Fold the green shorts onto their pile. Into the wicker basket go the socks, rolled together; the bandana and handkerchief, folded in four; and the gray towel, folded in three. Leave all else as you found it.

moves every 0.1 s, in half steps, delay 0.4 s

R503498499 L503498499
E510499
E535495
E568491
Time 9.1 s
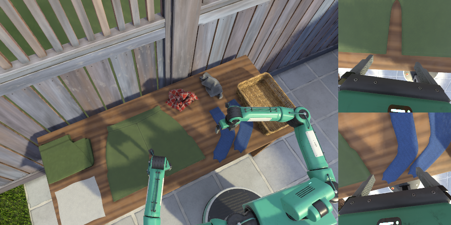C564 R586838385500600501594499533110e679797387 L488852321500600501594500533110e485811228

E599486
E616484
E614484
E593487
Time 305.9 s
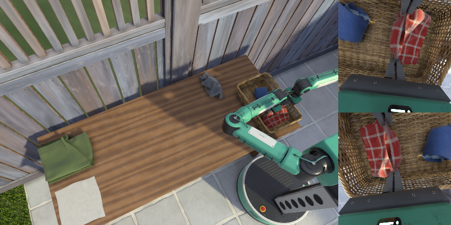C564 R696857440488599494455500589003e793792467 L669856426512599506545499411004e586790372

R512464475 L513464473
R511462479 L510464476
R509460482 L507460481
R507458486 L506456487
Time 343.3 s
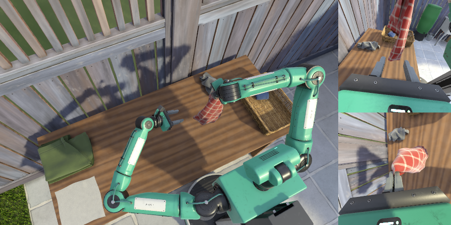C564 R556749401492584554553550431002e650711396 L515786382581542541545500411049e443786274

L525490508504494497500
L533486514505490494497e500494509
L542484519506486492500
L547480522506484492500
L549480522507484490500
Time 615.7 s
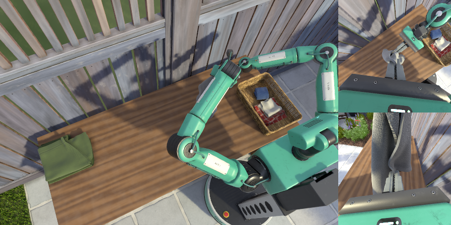C564 R560791432420547463445470578003e690728442 L562749420500589546593516468003e515717316

hold
hold
hold
hold
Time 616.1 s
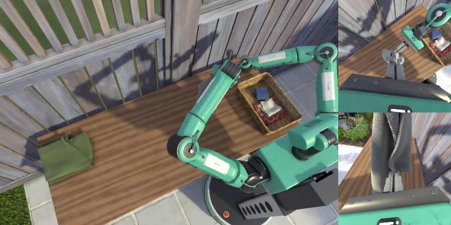C564 R560791432420547463445470578003e690728442 L562749420500589546593516468003e515717316

hold
hold
hold
hold
hold
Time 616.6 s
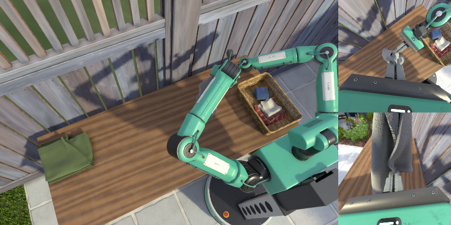C564 R560791432420547463445470578003e690728442 L562749420500589546593516468003e515717316

hold
hold
hold
hold
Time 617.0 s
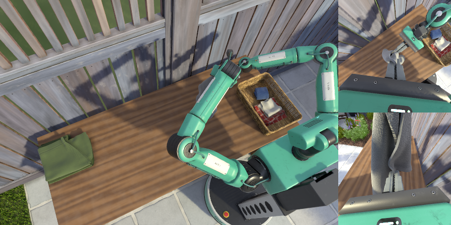C564 R560791432420547463445470578003e690728442 L562749420500589546593516468003e515717316

R506496501504498497500 L503500495
R509492505505496494500 L505502491499500502500
R514488507510492489500 L506504483496498500500
R521486513512490486500 L509506478494498499500
R524484514513488482500 L511508474494498499500e503496495
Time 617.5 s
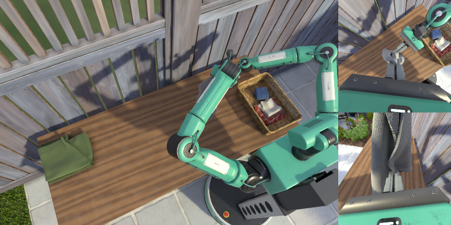C564 R560791432420548462445470578003e690728442 L562749420500589546593516468003e515717316

R525482517516486481500 L512508472492498498500e504496493
R527482518516486481500e485476477 L512508472492496498500e502498496
R527482518514486480500e490488488 L512510472492496498500e499500497
R528482521514484480500e490494493 L511510474492498498500e499500497
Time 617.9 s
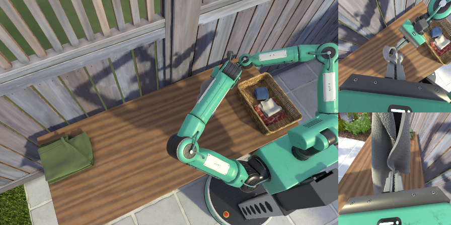C564 R563789434427557462438469573003e688720435 L563751416500590543594515469003e515717314

R527482518517484479500e489496495 L511510474492498498500
R526480515517486479500e489498495 L512510472492496498500
R525480513516486481500e487498495 L512510472491496500500
R526478511516484481500e486500497 L513512475491498500500
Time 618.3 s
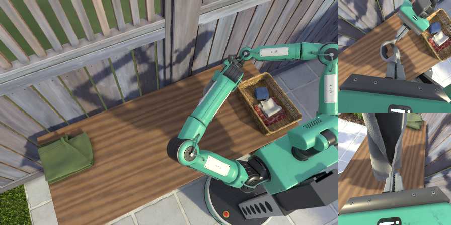C564 R568785438438569462429471564003e686716432 L564753411501592538595512470003e515716313

R522474509514484480500e484500496 L514516478492498498500
R521474506514486480500e482502495 L513518479492496498500
R521474504516486481500e484502496 L513518479492496498500
R521472502516486481500e482500495 L514518478492496498500
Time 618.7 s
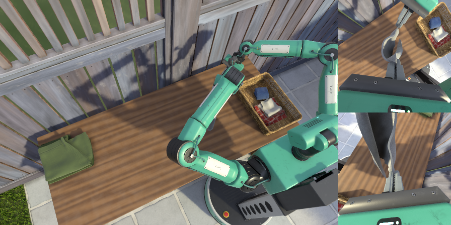C564 R573782441453581465419475553003e685714430 L566755406501595532596509472003e515716311

R521470502514486480500e476494490 L514518478493496496500
R521470502515486479500 L513518479493496496500
R519472503516484481500 L513518479492498498500
R519474503516486481500e475498487 L512516481492498498500
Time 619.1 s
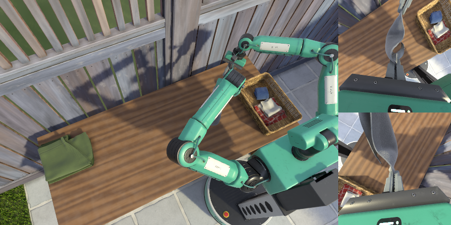C564 R578776443471591472410483540003e682713428 L569760401502597526596505473003e515716311

R521474504513488482500e479506496 L513516482492498498500
R516480504509490487500 L513512488494498499500
R511486501506492492500 L509506491496498498500
R507494499
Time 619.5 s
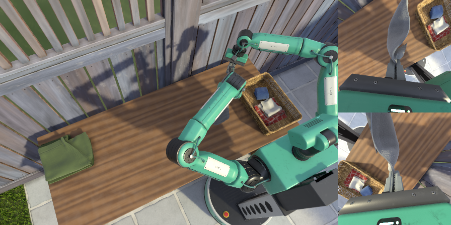C564 R581770444487597481405493529003e677710424 L571764397503598521597502475003e514717311

R505496498
hold
L504498500
hold
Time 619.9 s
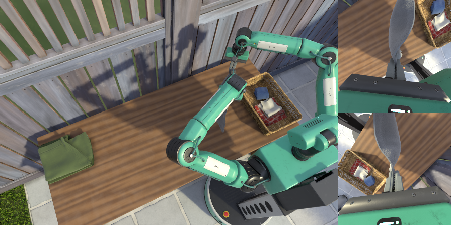C564 R584766445496599487403499523003e675710423 L572767395504598517597500476003e514717312

hold
hold
L504498500
hold
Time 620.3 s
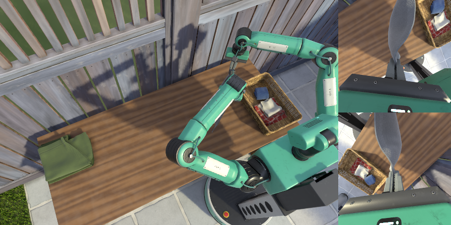C564 R584766445496599487403499523003e675710423 L572766395504598517597500476003e514717312

hold
hold
hold
hold
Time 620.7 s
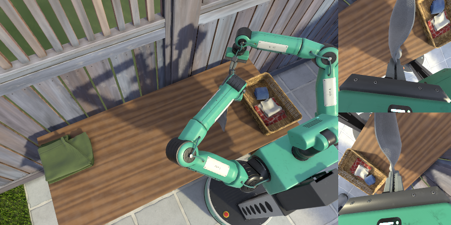C564 R584766445496599487403499523003e675710423 L572766395504598517597500476003e514717312

hold
hold
hold
hold
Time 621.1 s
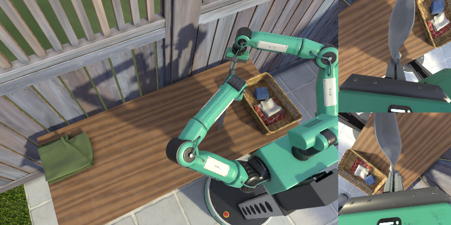C564 R584766445496599487403499523003e675710423 L572766395504598517597500476003e514717312

hold
hold
hold
hold
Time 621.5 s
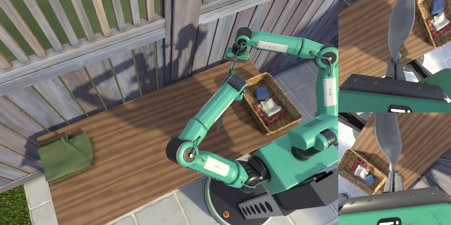C564 R584766445496599487403499523003e675710423 L572766395504598517597500476003e514717312

hold
hold
hold
hold
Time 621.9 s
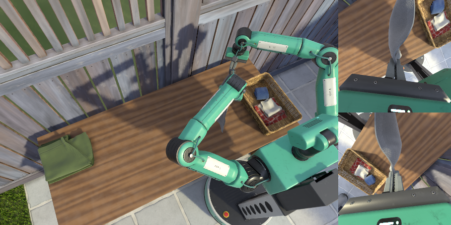C564 R584766445496599487403499523003e675710423 L572766395504598517597500476003e514717312

hold
hold
hold
hold
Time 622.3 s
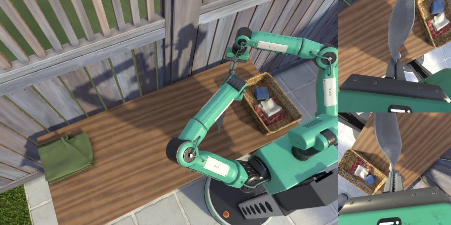C564 R584766445496599487403499523003e675710423 L572766395504598517597500476003e514717312

hold
hold
hold
hold
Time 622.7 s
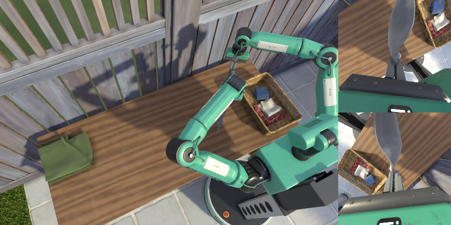C564 R584766445496599487403499523003e675710423 L572766395504598517597500476003e514717312

hold
hold
hold
hold
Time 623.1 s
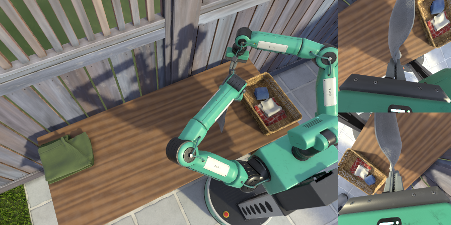C564 R584766445496599487403499523003e675710423 L572766395504598517597500476003e514717312

hold
hold
hold
hold
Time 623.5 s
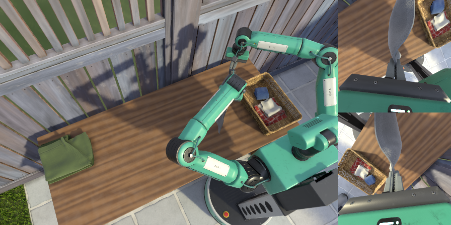C564 R584766445496599487403499523003e675710423 L572766395504598517597500476003e514717312

hold
hold
hold
hold
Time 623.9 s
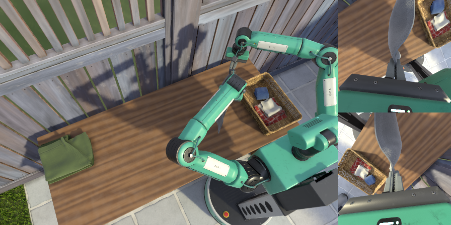C564 R584766445496599487403499523003e675710423 L572766395504598517597500476003e514717312

hold
hold
hold
hold
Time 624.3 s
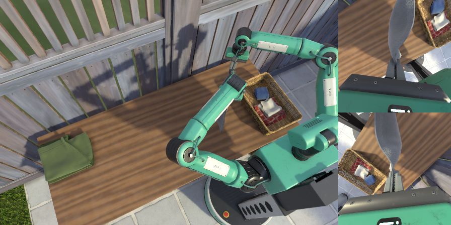C564 R584766445496599487403499523003e675710423 L572766395504598517597500476003e514717312

hold
hold
hold
hold
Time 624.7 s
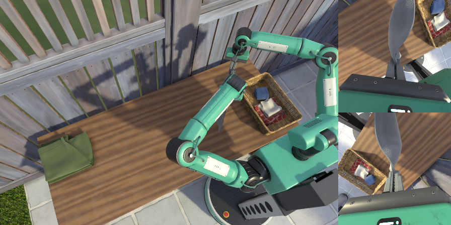C564 R584766445496599487403499523003e675710423 L572766395504598517597500476003e514717312

hold
hold
hold
hold
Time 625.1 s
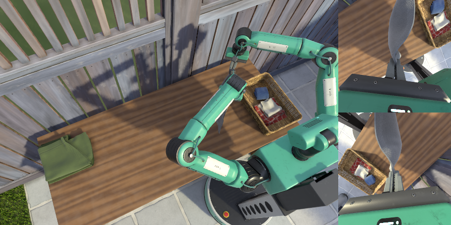C564 R584766445496599487403499523003e675710423 L572766395504598517597500476003e514717312

L504498497500498500500
R503498499500496500500 L508498497500496500500
R504498500501494498500 L515498496497494501500
R507498499503488499500 L527498496496488500500
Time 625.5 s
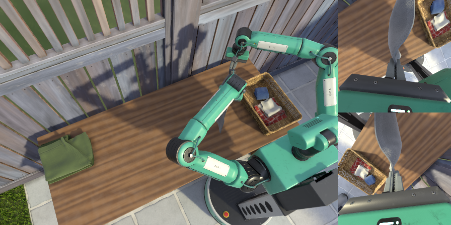C564 R584766445496599487403499523003e675710423 L572766395504598517597500476003e514717312

R509498500503484499500 L536498496495484502500
R511498501502482501500 L541496494493482501500e532470521
R510498503502480501500 L544496493493480501500
R509496500504480500500 L544498493493478501500
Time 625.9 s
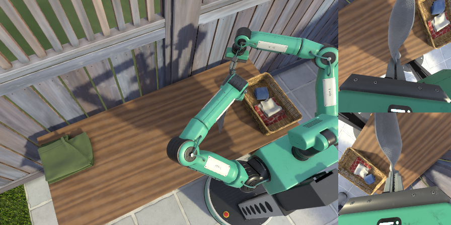C564 R584766445498599487402500518003e675710423 L575767395503599515598500481003e516715313

R507496499504478500500 L544498493491478500500
R506498501504478500500 L544498493492478498500
R508498502502480501500 L546498494494480499500e537472521
R507498499502480501500 L545498496494480499500
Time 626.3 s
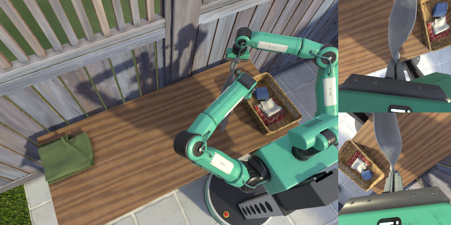C564 R585766445499599489400500505003e676711424 L583766394500599511600500495003e523709317

R508496497502478501500 L544496497494478499500
R506498496502478501500 L545496500494478499500
R504498497502478501500 L545496500494478499500
R504498496502478501500 L545496500494478499500e539480520
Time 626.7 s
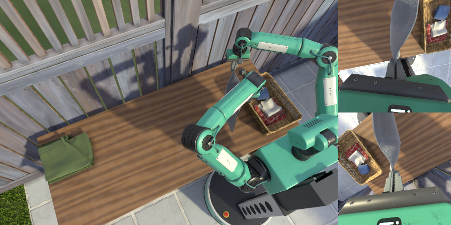C564 R586766446501600491400500492003e676711425 L591766393499600506600500509003e528705320

R503496495504478502500 L543496499495478497500e540480518
R504494496504480502500 L543496499495480497500e536484518
R504494496502482501500 L538498499496482498500
R502498496502486501500 L528498498496486498500
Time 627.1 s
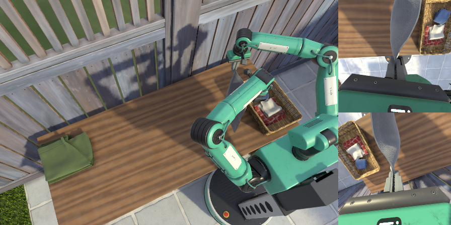C564 R587766445502600493403500474003e677712426 L601766393499600500596500526003e538699326

R501498498502490501500 L518498500498490499500
L509498500
R502498496
L502498496
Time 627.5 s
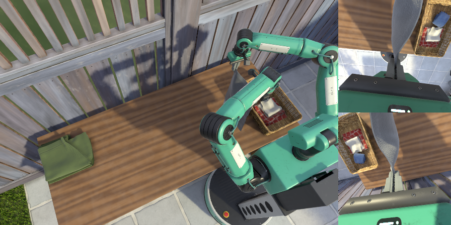C564 R587765445502600495408500462003e677712426 L609765393501600497592500539003e545696328

hold
hold
hold
hold
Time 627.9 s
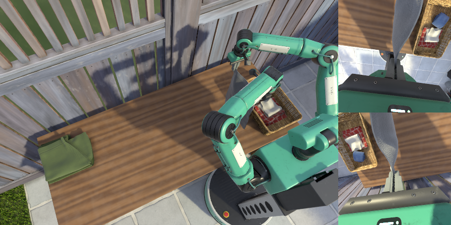C564 R587765445502600495408500460003e678712426 L610765394501600497592500540003e546695329

L499500497
hold
hold
hold
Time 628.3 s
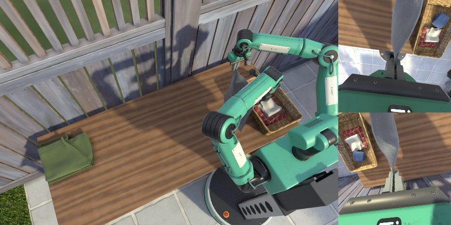C564 R587765445502600495408500460003e678712426 L610765393501600497592500540003e546695329

hold
hold
L501496498
R502488496e494492499 L501488498e502490505
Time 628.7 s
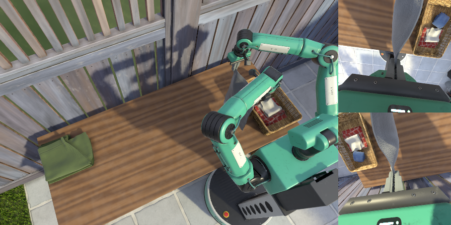C564 R587765445502600495408500460003e678712426 L609765393501600497592500540003e545695329

R502472496e494476499 L503472499e502474505
R502456496e494462499 L504456497e502462505
R504448497e494460499 L502446496e501458503
R503448499e493462501 L502450496e500460504
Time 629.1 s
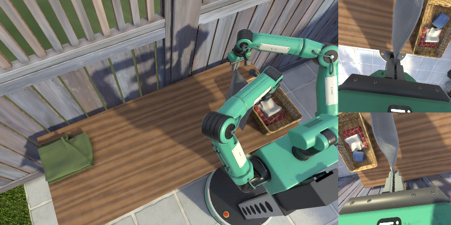C564 R587765445502600495408500460003e678712426 L609765393501600497592500540003e545695328

R501452498e493462501 L501454498e500460504
R501458498e494464504 L501458498e499460506
R501466498e496464504 L501466498e501460507
R503480499e495476506 L502482496e501470507
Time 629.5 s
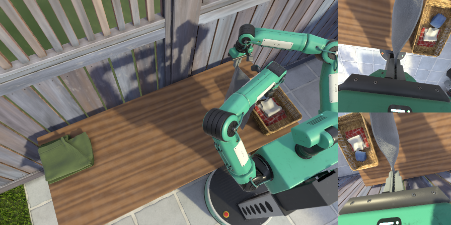C564 R587756445502600495408500460003e678704425 L609756393501600497592500540003e546688328

R504494497
hold
R501498498
hold
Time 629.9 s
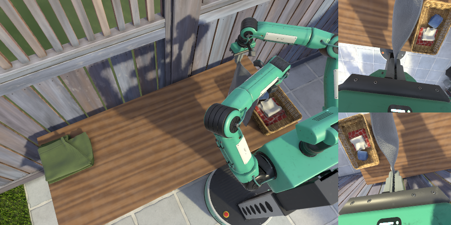C564 R587748445502600495408500460003e677694425 L609748393501600497592500540003e546678328

hold
hold
hold
hold
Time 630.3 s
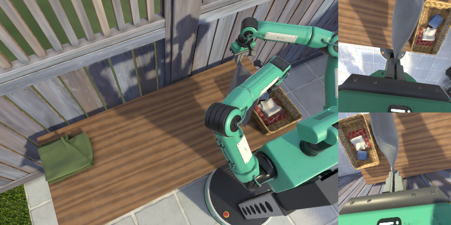C564 R587748445502600495408500460003e678694426 L609748393501600497592500540003e546678328

hold
hold
hold
hold
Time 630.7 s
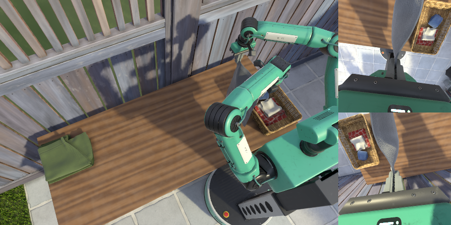C564 R587748445502600495408500460003e678694426 L609748393501600497592500540003e546678328

hold
hold
hold
hold
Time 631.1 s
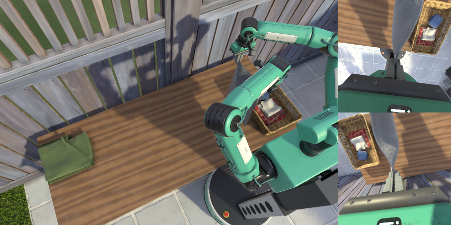C564 R587748445502600495408500460003e678694426 L609748393501600497592500540003e546678328

hold
hold
B499495501
B496485502
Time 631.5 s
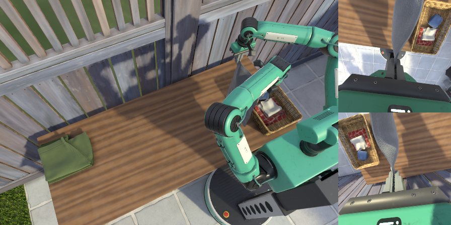C564 R587748445502600495408500460003e678694426 L609748393501600497592500540003e546678328

B492472503
L515496501499500502500 B489461504
B487451506
B485444507
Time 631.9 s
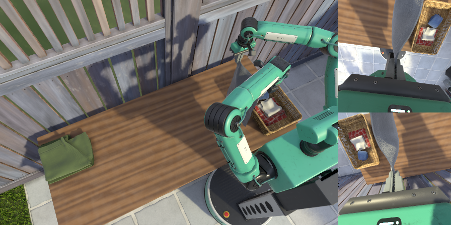C564 R588748445502600495408500460003e680694426 L610748393502600497591500541003e548678328

B483439507
B483438507
B484438507
B485442507
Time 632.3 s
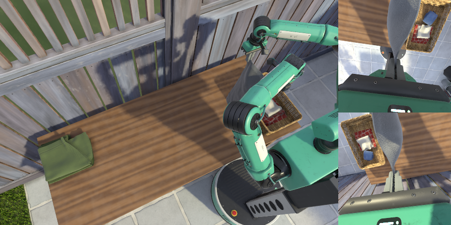C564 R608748448502600495409500458003e699694431 L631748397501600497591501542003e568678331

B486448506
B488457505
B491468504
B494480502
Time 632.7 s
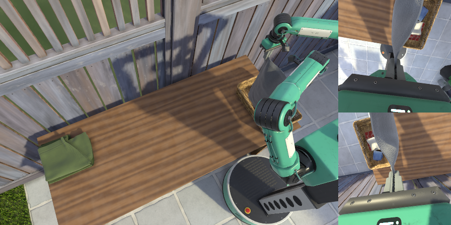C564 R631748453502600495410500457003e722694437 L655748402501600497590501544003e594678335

hold
hold
hold
hold
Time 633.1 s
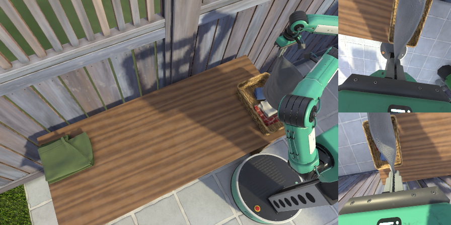C564 R645748456502600495410499455003e735694441 L670748406501600497589501545003e608678337

hold
hold
hold
hold
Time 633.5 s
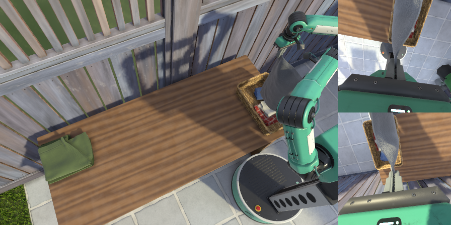C564 R643748455502600496410500455003e735694441 L668748405501600497589500545003e608678337

hold
hold
hold
hold
